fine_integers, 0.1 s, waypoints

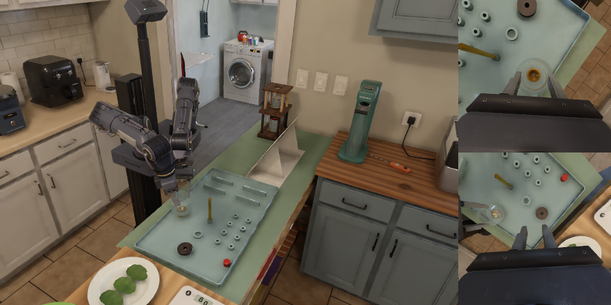R 513 -498 1097, 14 14 -98, 70 -71 0, 31. L 412 -349 975, 19 -33 -93, -87 -50 0, 55. Base. Camera 1092 -1173 1817, -41 75 -51, 87 49 2
51326,-49800,109702,-28230,-11582,-2887,3050,41189,-34858,97527,25143,-14541,4944,5499,0,0,0

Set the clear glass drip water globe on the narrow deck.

51308,-49817,109700,-28269,-11635,-2868,3050,41146,-34844,97531,25249,-14453,4862,4599,10,-61,0
